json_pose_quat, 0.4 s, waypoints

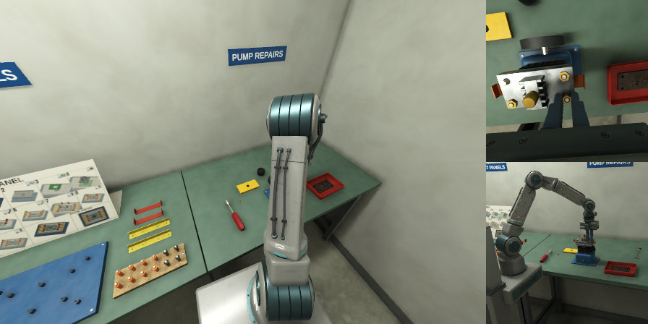R 449 -322 174, -1 0 -100, 6 -100 0, 12. Base. Head -20 41. Camera 3 121 728, 71 -26 -66, -35 -94 0
{"arm": {"position": [0.449, -0.322, 0.174], "rotation": [0.002, -0.999, -0.032, 0.003], "gripper": 0.012}, "base": [0.000, 0.000, 0.000], "head": [-0.354, 0.715]}

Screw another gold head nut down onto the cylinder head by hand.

{"arm": {"rotation": [-0.002, -0.999, -0.032, 0.003], "gripper": 0.027}, "base": [0.000, 0.000, 0.001]}
